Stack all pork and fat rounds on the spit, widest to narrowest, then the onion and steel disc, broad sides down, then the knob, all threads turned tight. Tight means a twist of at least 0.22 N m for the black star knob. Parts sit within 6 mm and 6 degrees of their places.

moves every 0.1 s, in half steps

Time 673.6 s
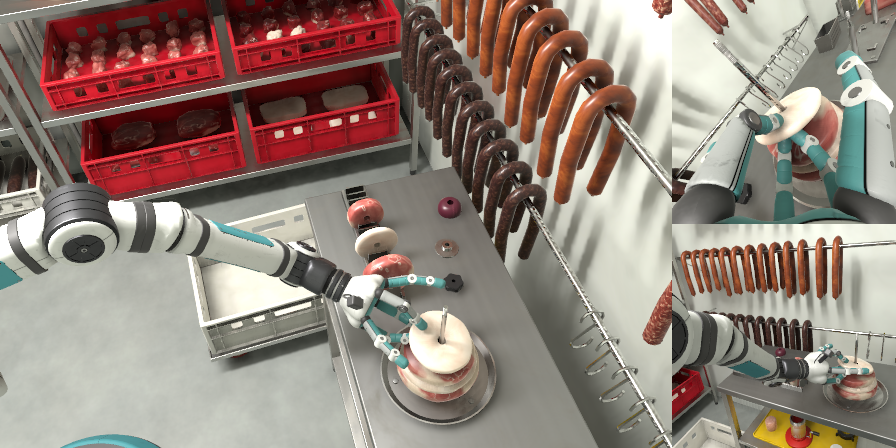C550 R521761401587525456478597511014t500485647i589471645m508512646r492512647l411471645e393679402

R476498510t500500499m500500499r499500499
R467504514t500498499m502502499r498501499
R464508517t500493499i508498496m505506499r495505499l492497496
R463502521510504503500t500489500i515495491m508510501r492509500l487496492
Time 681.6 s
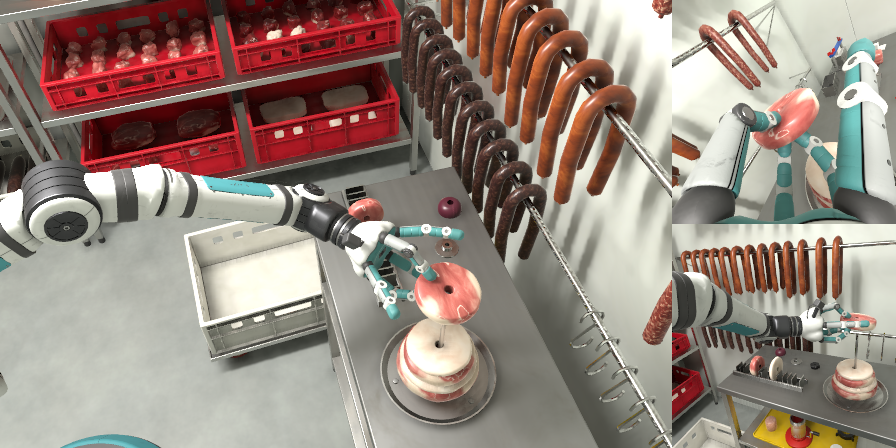C550 R524724401580511441491599506021t500481645i600468640m510515644r490515645l409470645e390670404

R501520496
R499520498
R498516499501500498500m496482491r504481490
R498518499
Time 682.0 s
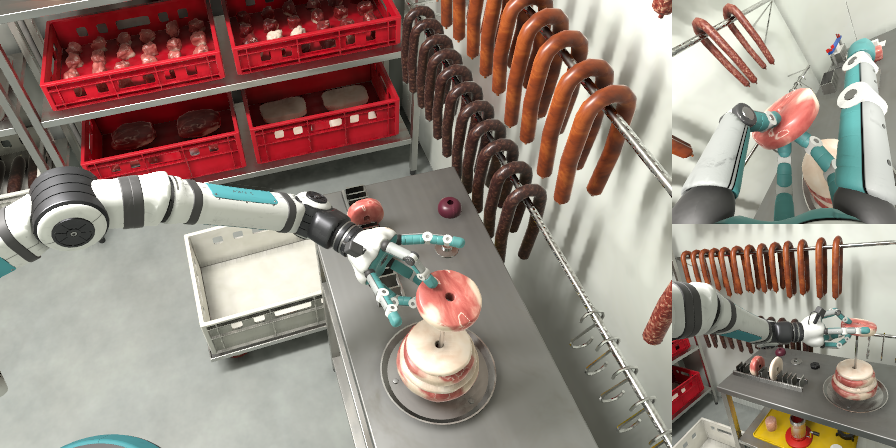C550 R525729401580511441491599507021t500481645i600468640m510515644r490515645l409470645e391674404

R498526499
R496538499500500500500
R496556499505500505500
R496572499508500510500
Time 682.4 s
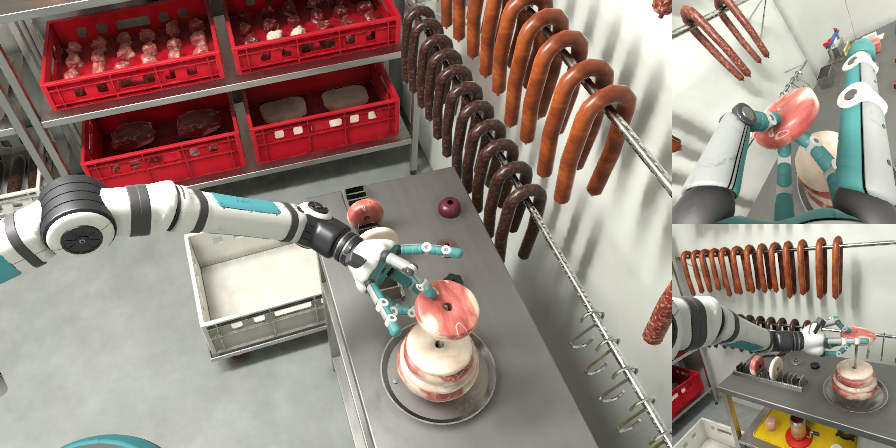C550 R525738401580513441490599508021t500481645i600468640m510515645r490515645l409470645e392679405

R499580498509500513500
R501576498509500513500
R499558498508500508500
R499540496
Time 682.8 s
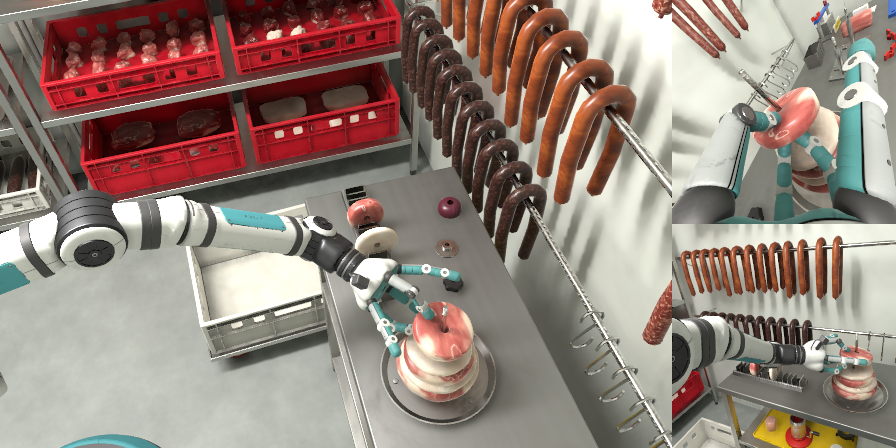C550 R524754401578523442482597514021t500481645i600468640m510515645r490515645l409470645e394688405

R499520498
hold
Rt500524484m497482491r503481489
hold
hold
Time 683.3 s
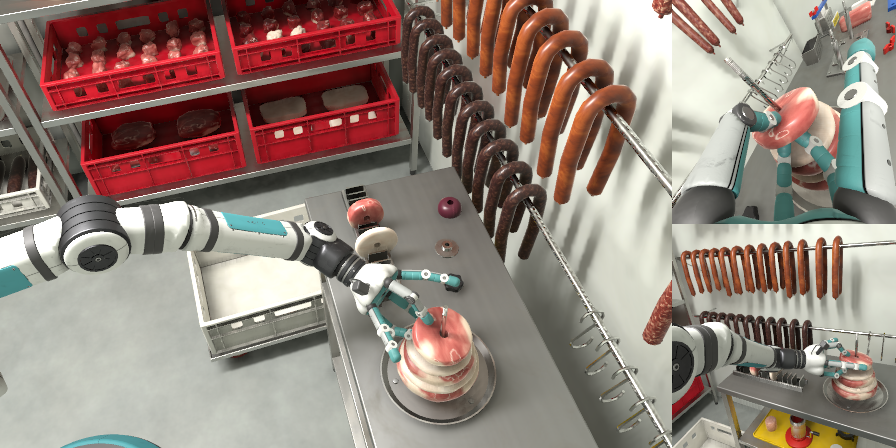C550 R524757401578524442481597515021t500481645i600468640m510515645r490515645l409470645e394690405

R499498498499500502500t500513493m498491496r503491495
R498498499t500499500m499500500r500500501
R496496501m501500500
R493498502m501500500r499500500
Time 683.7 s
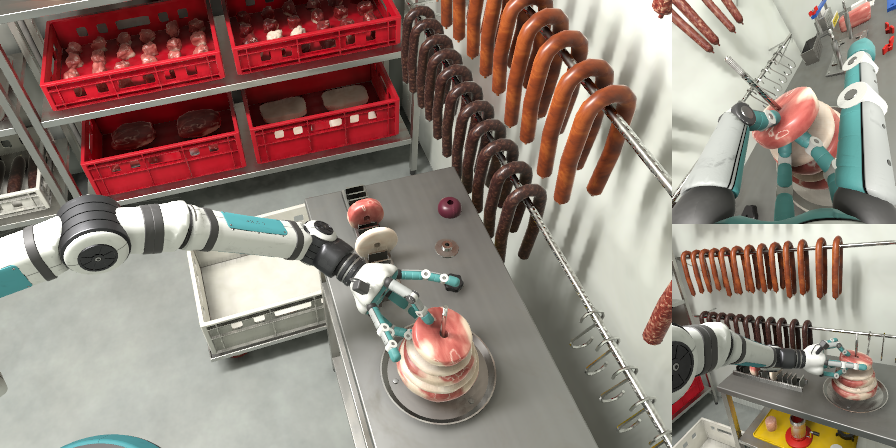C550 R524757401578524442480597514025t500479646i600468640m510517645r489517646l409470645e394689405

R488498507t500500499m501500499
R480498513t500500499m501500499r499500499
R470502519t500496499i501500499m503503499r496503499l499500499
R465504522502500499500t500492500i506498495m506506500r494506499l489496493
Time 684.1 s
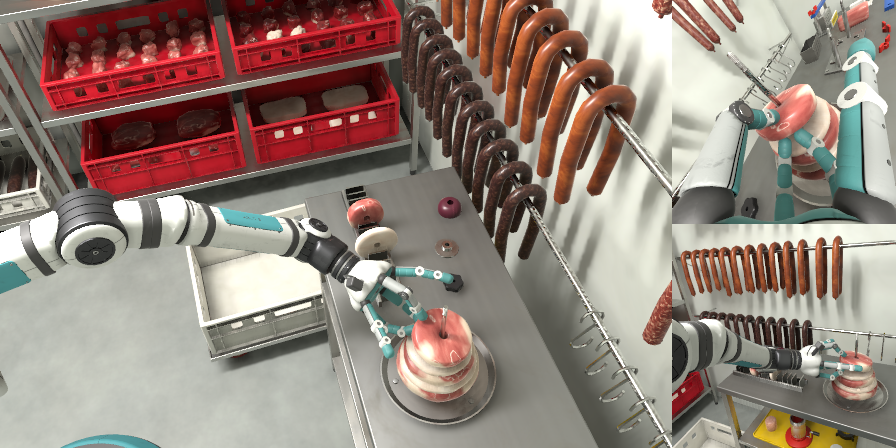C550 R521758404578524442480597514029t500478645i600468640m512519645r488519645l409470645e393687407

R460502531512502503500t500492501i505498496m507507501r493507500l487496492
R460494541523504506500i512496490r496505501l487496492
R457488550537506510500t500499501m502502501r498502501l488496491
R456484561546508513500t500500501i508497493m500500501r500500501l490497492
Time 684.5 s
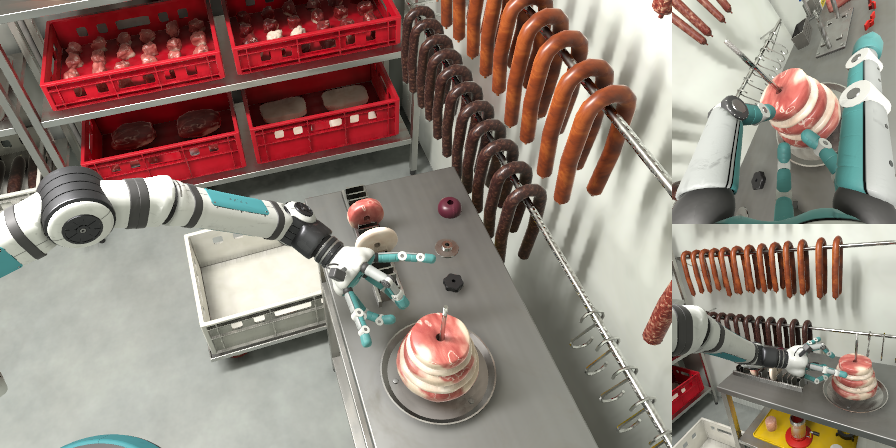C550 R512758413575536445477593530045t500470646i605466636m518525646r482525646l395466636e389677410

R459480567550510514500
R462482569550510514500l495499496
R467484568548510513500
R467486566548510513500
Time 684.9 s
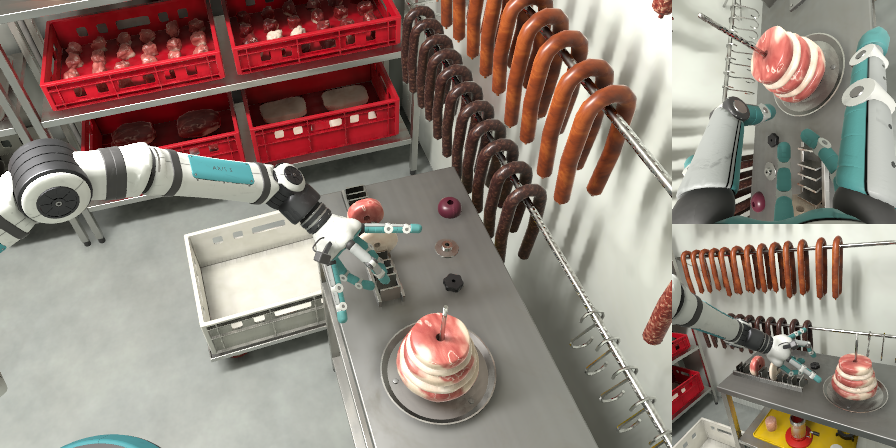C550 R504755428567561458473573563044t500470647i607465635m518524647r482524646l387464629e384666412

R467486568548508513500
R469486566548508513500
R472490565546508513500
R474494565546508513500
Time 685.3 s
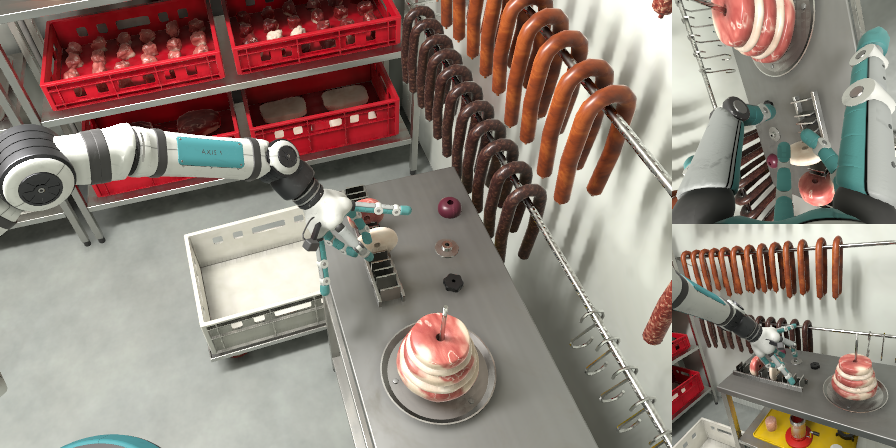C550 R497754444559578479473544585044t500470647i607465635m518524647r482524646l387464629e381659412

R478498565545508510500
R481502561542508512500
R485508554539506511500
R494512544533506509500
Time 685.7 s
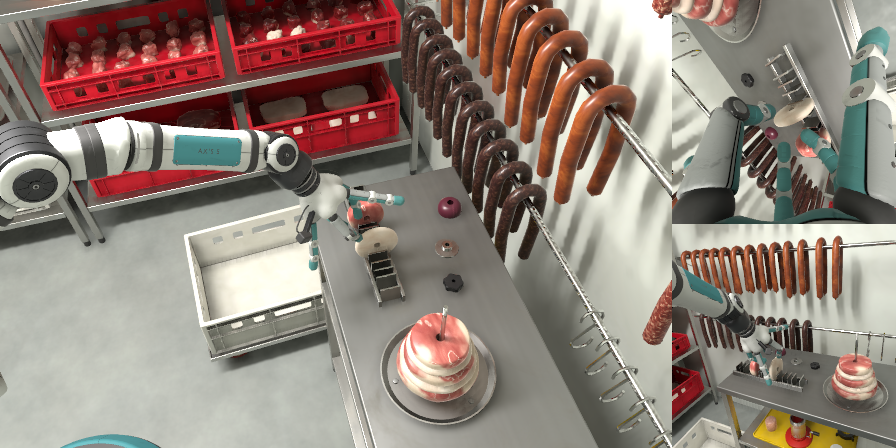C550 R493754458552586501476513596044t500470647i607465635m518524647r482524646l387464629e380657412

R501516525525504507500
R505514512515502504500
R504506501508502502500
hold
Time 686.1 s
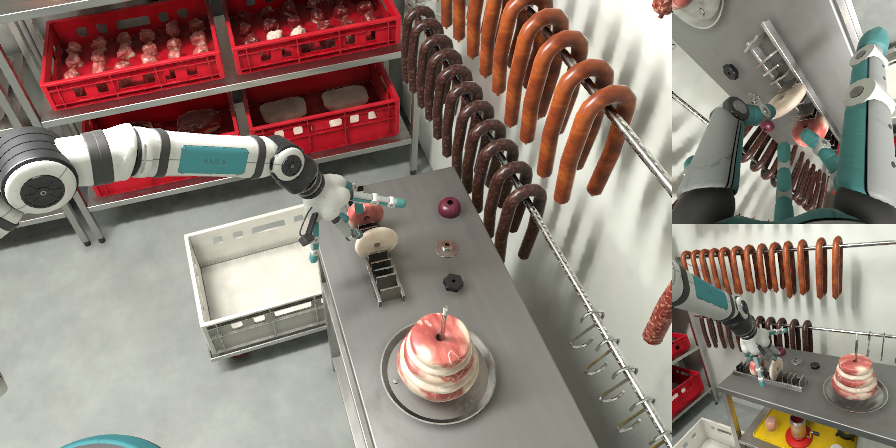C550 R494758463549587511478500598044t500470647i607465635m518524647r482524646l387464629e382660411

hold
hold
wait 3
R497500497
hold
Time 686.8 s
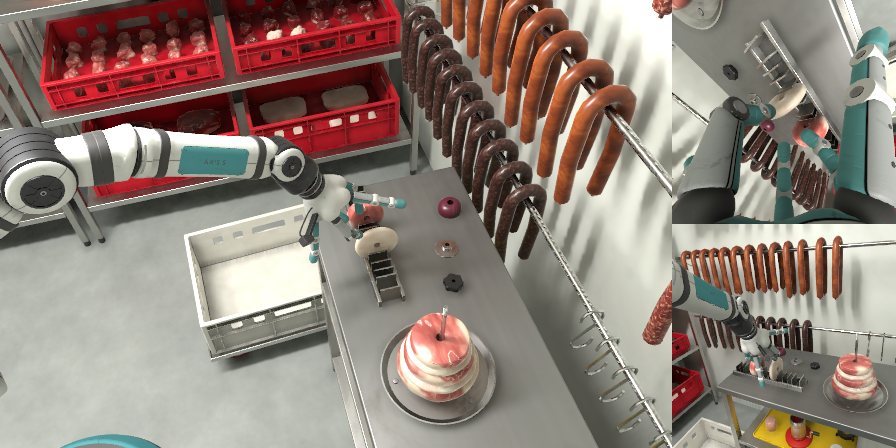C550 R494758463549587511478500598044t500470647i607465635m518524647r482524646l387464629e382660411

hold
R500498500
hold
R501502498t500502500i506498494m499499500
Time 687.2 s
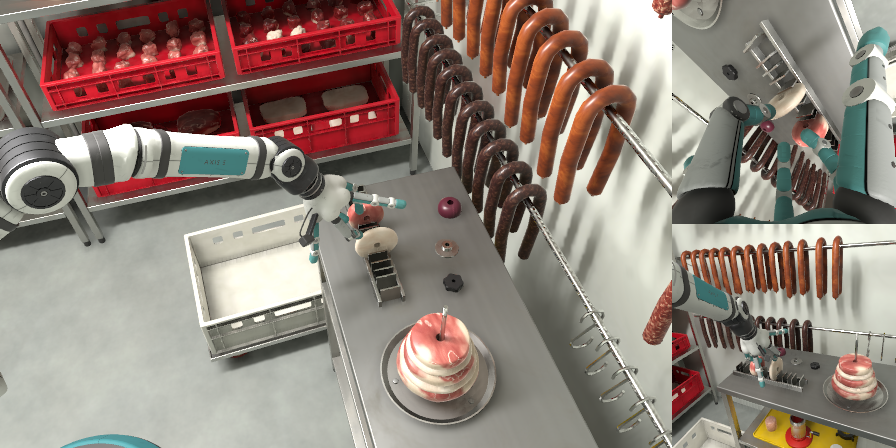C550 R494758463549587511478500598044t500470647i607465635m518524647r482524646l387464629e382660411

R507516498t500505500m497496500r502497500
R516532500t500505500
R522540502m497496500r502497500
R520538503m499499500r501500500
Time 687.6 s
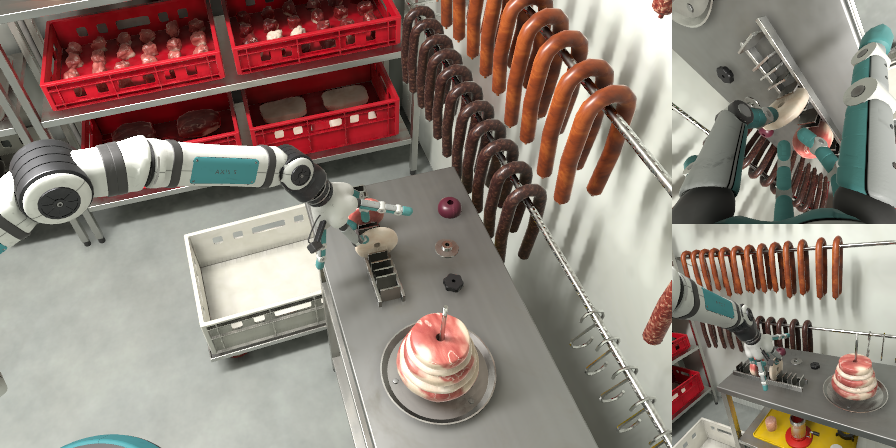C550 R498765463548587511478500598035t500475647i608465633m515521647r484522646l387464629e385667412

R516532502t500505498i503499497m498497498r502497499l501500501
R514524502t500501500i504499496m499499500r500499500l500499500
R508514500t500501500
R502502499501498498500t500503499i503499497m498497499r502498499l501500501
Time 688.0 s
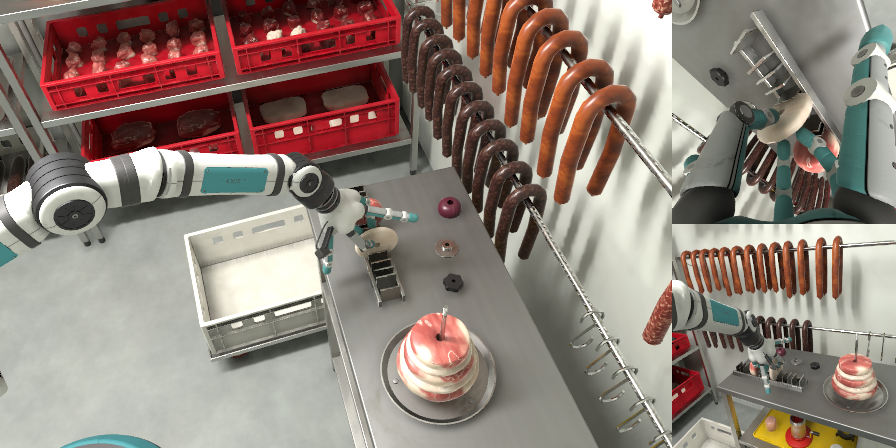C550 R500770464549587511478500598032t500477646i608465633m514519646r485521646l388463630e387675413

R499496498t500498500i504499496m500500501r501499500l500500499
hold
Rt500500501i505498495m500500501r500501501
Rt500503501m497497500r502498501
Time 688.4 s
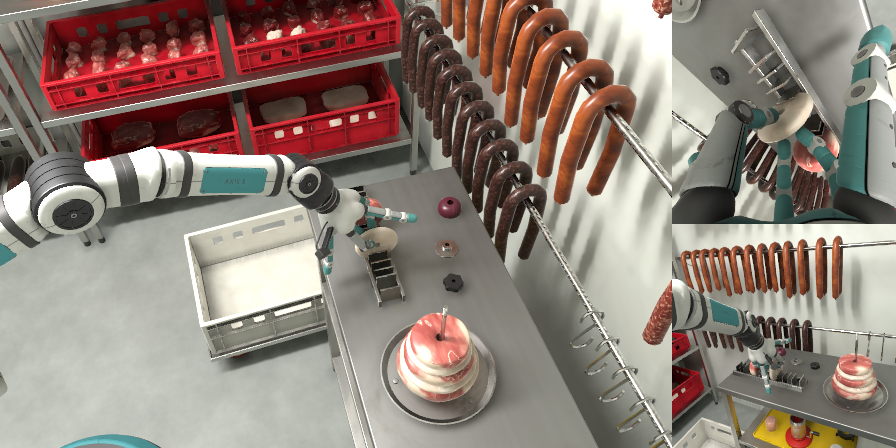C550 R500770464549586511477500597032t500477646i608465633m514519647r486520646l391464633e387674413

Rm497495500r502497501
Rt500505500i504499496m497495500r503496500
Rt500505500m497495500r503495500
Rt500505500m496495500r503495500
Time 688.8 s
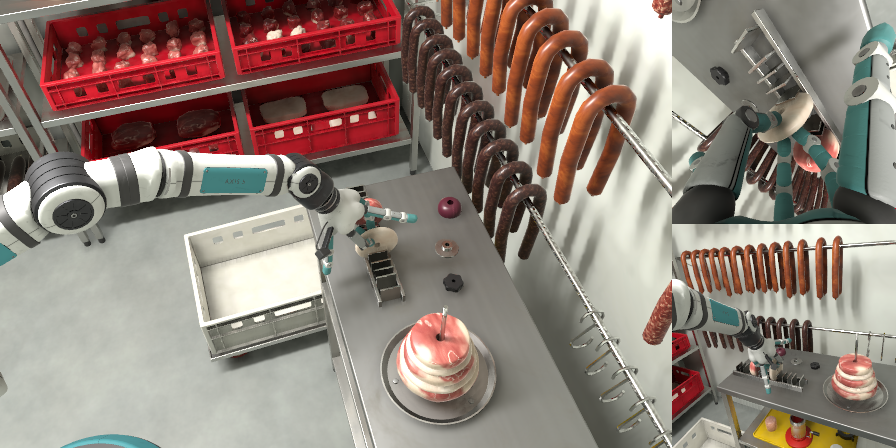C550 R500770464549586511477500597020t500483647i609465633m510514647r489516647l391464633e387674413

Rt500505500m496495500r503495500
Rt500505500m496495500r504495500
Rt500501500m499499499r504495500
Rt500500499r504495499
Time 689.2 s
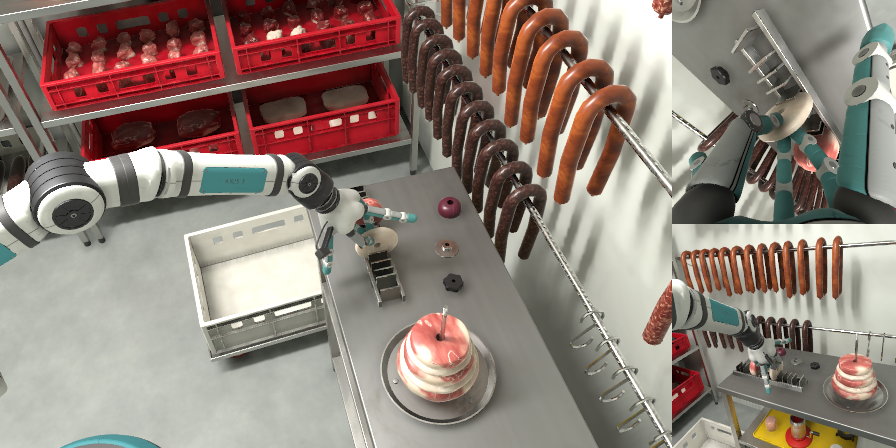C550 R500770464549586511477500597014t500484648i609465633m508512648r492512648l391464633e387674413

Rt500512493i503499498m493490493r505493494l497499497
Rt500522486i499500500m488483488r509487489l499500500
R499496498t500529480i497501503m485478483r512482484l503501502
R499478498t500527481i494502505m487479484l505502504
